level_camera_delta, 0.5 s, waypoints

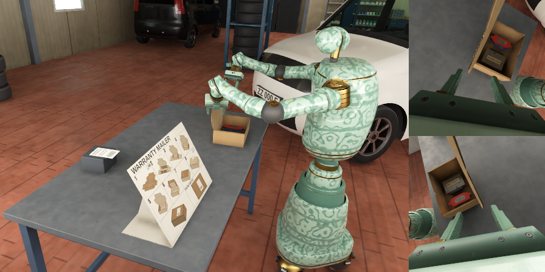R 177 555 1862, -27 82 -50, -87 1 49, 64. L 80 556 1476, 2 82 57, 100 -1 -2, 64. Base. Camera 1571, 2 43 90, 100 -4 0

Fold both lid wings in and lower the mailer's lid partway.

R489533478501499500500 L500533522500499501500
